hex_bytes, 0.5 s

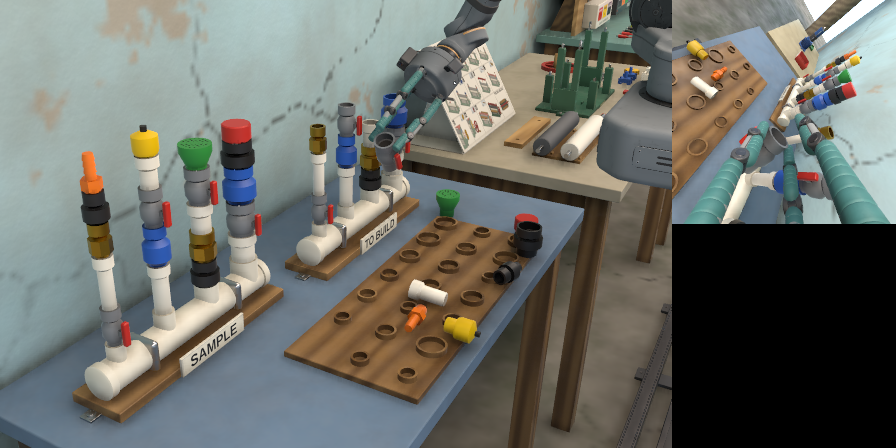R 95 471 1387, -58 50 -64, -22 -85 -47, 48. Base. Camera 1504, 0 43 90, 100 0 0

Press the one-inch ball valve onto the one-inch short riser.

60183250A6084E9A9FA6D800800800
